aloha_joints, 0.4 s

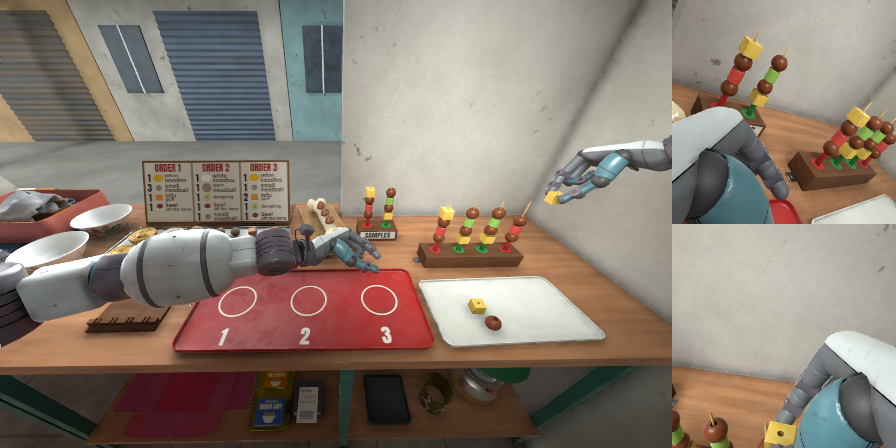R joints 121 65 -77 75 111 -62 10, 848 -458 259, -5 50 -86, 99 10 0, 8, tips 21 37 153, 24 76 155, 9 56 78. L joints 94 56 -79 120 48 -22 100, 680 -5 108, -7 -89 -44, -100 6 2, 16, tips 21 -32 153, 23 -83 155, 8 -54 92. Torso joints 383. Base. Head 10 34. Camera 239 15 512, 82 14 -56, 17 -98 0
[1.648, 0.975, -1.373, 2.099, 0.834, -0.376, 1.754, 0.13, 0.021, -0.032, 0.153, 0.023, -0.083, 0.155, 0.008, -0.054, 0.092, 2.103, 1.138, -1.343, 1.302, 1.938, -1.088, 0.173, 0.07, 0.021, 0.037, 0.153, 0.024, 0.076, 0.155, 0.009, 0.056, 0.078, 0.383, 0.000, 0.000, 0.000, 0.174, 0.592]

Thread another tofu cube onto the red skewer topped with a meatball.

[1.642, 0.974, -1.374, 2.097, 0.831, -0.374, 1.755, 0.13, 0.021, -0.033, 0.153, 0.023, -0.082, 0.155, 0.008, -0.054, 0.092, 2.105, 1.075, -1.341, 1.216, 1.926, -1.094, 0.149, 0.00, 0.022, 0.043, 0.152, 0.025, 0.069, 0.153, 0.009, 0.056, 0.078, 0.385, 0.000, 0.000, 0.000, 0.173, 0.592]
